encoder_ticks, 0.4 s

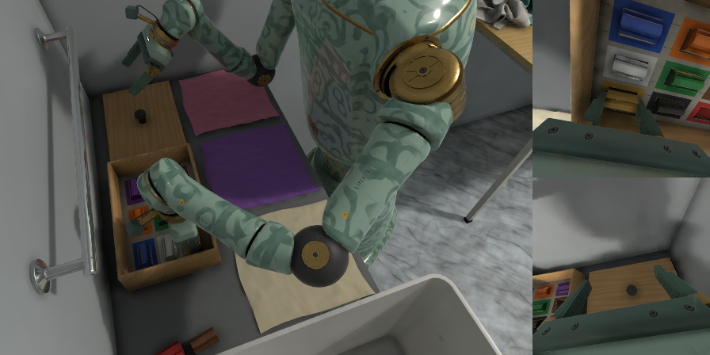R joints 28 3 0 131 143 118 142, 553 -252 177, 76 -1 -65, 0 -100 1, 110. L joints 73 32 -71 91 106 -115 90, 525 167 42, -6 0 -100, -4 -100 0, 49. Torso joints 227. Base. Camera 503 583 782, -21 -55 -81, -94 35 -1
2363,2084,2050,3540,3670,3393,3663,110,2876,2416,1240,3084,3250,741,3068,49,227,0,0,2048

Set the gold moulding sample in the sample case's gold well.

2363,2084,2050,3540,3669,3393,3663,110,2862,2412,1241,3074,3229,755,3054,46,227,0,0,2048
